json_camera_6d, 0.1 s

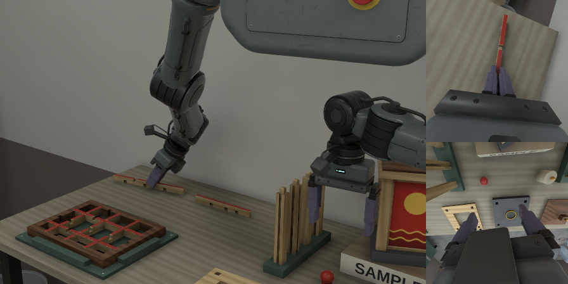R 237 147 1100, 0 95 31, 86 16 -48, 94. L -171 111 1700, -50 71 49, 44 -28 85, 8. Base. Camera 660, 0 -95 -31
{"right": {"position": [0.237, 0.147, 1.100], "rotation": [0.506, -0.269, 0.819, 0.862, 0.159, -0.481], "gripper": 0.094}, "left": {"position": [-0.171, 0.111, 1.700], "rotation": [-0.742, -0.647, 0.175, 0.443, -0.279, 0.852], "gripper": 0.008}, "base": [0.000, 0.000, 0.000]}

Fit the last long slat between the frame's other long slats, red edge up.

{"right": {"position": [0.237, 0.147, 1.100], "rotation": [0.507, -0.269, 0.819, 0.862, 0.159, -0.481], "gripper": 0.094}, "left": {"position": [-0.173, 0.086, 1.686], "rotation": [-0.741, -0.648, 0.177, 0.447, -0.279, 0.850], "gripper": 0.000}, "base": [0.000, 0.000, 0.000]}
